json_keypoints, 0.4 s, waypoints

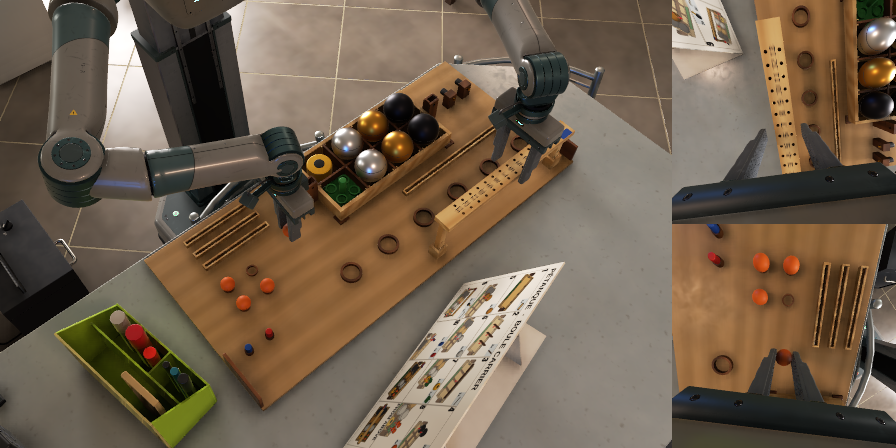R 576 -191 973, 0 0 -100, -100 8 0, 28. L 799 212 1063, 0 0 -100, -100 1 0, 62. Base. Camera 1197 -598 2181, -40 34 -85, 65 76 0
{"right": {"points": [576.0, -191.3, 1092.6, 599.6, -193.1, 972.5, 551.6, -189.4, 972.7]}, "left": {"points": [799.8, 211.8, 1182.7, 758.4, 212.7, 1062.8, 840.6, 211.5, 1062.6]}, "base": [0.0, 0.0, 0.000]}

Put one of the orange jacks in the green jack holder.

{"right": {"points": [574.9, -31.8, 1128.0, 584.9, -35.1, 1008.0, 565.8, -28.6, 1008.0]}, "left": {"points": [799.5, 212.5, 1182.8, 758.2, 213.3, 1062.8, 840.4, 212.1, 1062.7]}}
